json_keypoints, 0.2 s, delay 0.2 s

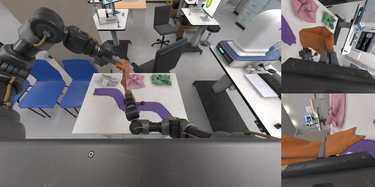R 511 92 946, 93 21 -32, -29 -15 -94, 4. L 537 113 1204, 24 -64 -73, 5 -75 66, 7. Base. Camera 120 0 1553, 53 0 -85, 0 -100 0
{"right": {"points": [399.9, 66.7, 984.2, 514.4, 93.4, 957.4, 507.5, 89.7, 934.9]}, "left": {"points": [508.1, 189.8, 1291.6, 538.1, 103.4, 1212.7, 536.8, 123.4, 1194.9]}, "base": [0.0, 0.0, 0.000]}

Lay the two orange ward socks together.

{"right": {"points": [401.9, 62.1, 981.6, 515.6, 93.3, 957.5, 512.5, 84.7, 939.7]}, "left": {"points": [507.6, 181.5, 1294.4, 535.5, 95.4, 1214.7, 534.3, 113.4, 1198.5]}, "base": [0.1, 0.0, 0.000]}
